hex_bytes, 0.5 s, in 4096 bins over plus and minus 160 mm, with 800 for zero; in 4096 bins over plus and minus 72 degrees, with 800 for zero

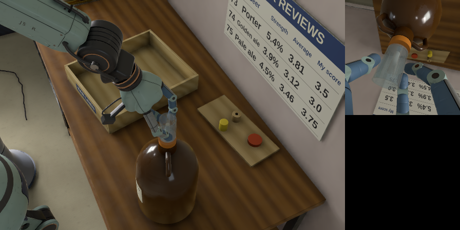R -3 700 582, 48 88 6, -6 -4 100, 30, tips 0 -47 147, 10 6 148, -9 6 147. Base. Camera 1042, 1 76 65, 100 -2 0

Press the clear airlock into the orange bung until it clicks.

800800800800800800B668007C08018008008007E48097FF800800800
